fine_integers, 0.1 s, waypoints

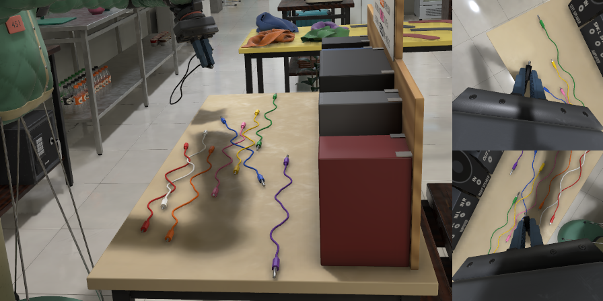R 614 122 226, 33 -37 -87, -74 -67 0, 11. L 557 417 215, 33 37 -87, 75 -66 0, 11. Base. Camera 946 -1605 567, -16 93 -32, 99 15 -7
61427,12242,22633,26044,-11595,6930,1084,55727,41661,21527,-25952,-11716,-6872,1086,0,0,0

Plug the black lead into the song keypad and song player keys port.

61413,12249,22604,26042,-11595,6940,0,56427,40120,22141,-26224,-11203,-7018,3,25,44,7
